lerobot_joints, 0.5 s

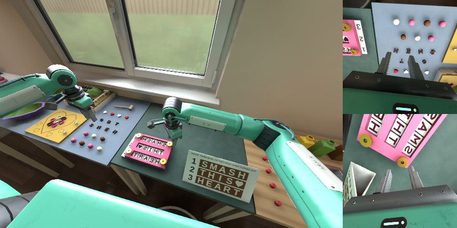R joints 74 7 -81 102 -104 100 145, 458 92 90, 0 0 -100, 79 61 -1, 40. L joints 116 89 -108 118 94 -97 -163, 430 491 191, 1 0 -100, 21 98 0, 40. Torso joints 589. Base. Camera 135 22 585, 71 16 -69, 22 -97 0
{"right_j1.pos": 74.2, "right_j2.pos": 6.6, "right_j3.pos": -81.5, "right_j4.pos": 102.0, "right_j5.pos": -104.1, "right_j6.pos": 99.6, "right_j7.pos": 145.4, "right_grip.pos": 36, "left_j1.pos": 115.9, "left_j2.pos": 89.3, "left_j3.pos": -107.5, "left_j4.pos": 118.3, "left_j5.pos": 93.6, "left_j6.pos": -96.6, "left_j7.pos": -163.2, "left_grip.pos": 36, "t1.pos": 589.4, "forward.pos": 0.0, "left.pos": 0.0, "turn_left.pos": 0.0}

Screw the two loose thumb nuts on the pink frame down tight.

{"right_j1.pos": 86.0, "right_j2.pos": 19.6, "right_j3.pos": -80.3, "right_j4.pos": 112.3, "right_j5.pos": -90.2, "right_j6.pos": 99.4, "right_j7.pos": 145.0, "right_grip.pos": 36, "left_j1.pos": 115.9, "left_j2.pos": 89.3, "left_j3.pos": -107.6, "left_j4.pos": 118.2, "left_j5.pos": 93.6, "left_j6.pos": -96.6, "left_j7.pos": -163.3, "left_grip.pos": 36, "t1.pos": 589.5, "forward.pos": 0.0, "left.pos": -0.1, "turn_left.pos": 0.0}
